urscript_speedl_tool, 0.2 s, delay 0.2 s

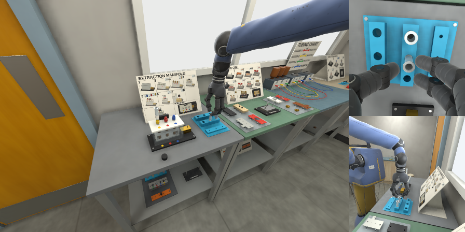R 224 377 603, 0 100 0, 37 0 -93, 22, tips 0 -23 176, 15 21 178, -15 21 178. Base. Head -1 34. Camera 1376, 0 57 82, 100 0 0

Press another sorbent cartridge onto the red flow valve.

speedl(in_tool([0.002, -0.001, 0.043, 0.00, 0.00, 0.00]), a=5)
rq_move(218)
set_thumb([0.000, 0.005, 0.004])
set_index([0.000, -0.003, 0.005])
set_middle([0.000, 0.000, 0.000])
set_base([0.000, 0.000, 0.00])
set_head([0.00, 0.00])
